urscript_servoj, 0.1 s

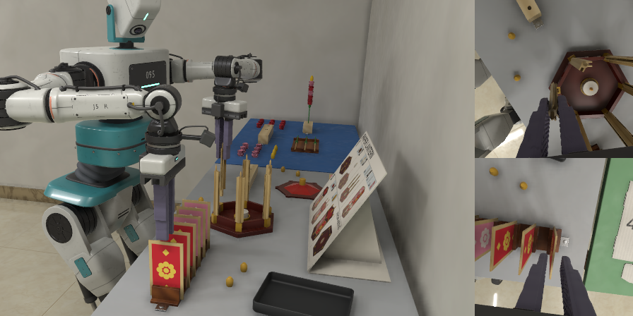R joints 92 72 -88 92 90 -94 9, 452 -450 161, 0 -1 -100, 18 -98 1, 20. L joints 93 19 -84 107 95 -96 -12, 377 27 189, -1 1 -100, 98 -18 -1, 13. Torso joints 313. Base. Camera 869 -1168 559, -33 90 -28, 93 36 3
servoj([1.5979, 1.2633, -1.5344, 1.6090, 1.5749, -1.6333, 0.1649]) # right
rq_move(215) # right
servoj([1.6270, 0.3298, -1.4713, 1.8590, 1.6630, -1.6775, -0.2152]) # left
rq_move(229) # left
set_torso([0.313])
set_base([0.000, 0.000, 0.0000])

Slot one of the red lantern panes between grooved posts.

servoj([1.5816, 1.2652, -1.5420, 1.6123, 1.5700, -1.6102, 0.1661]) # right
servoj([1.5892, 0.2766, -1.4644, 1.8239, 1.6144, -1.6742, -0.2888]) # left
rq_move(254) # left
set_torso([0.323])
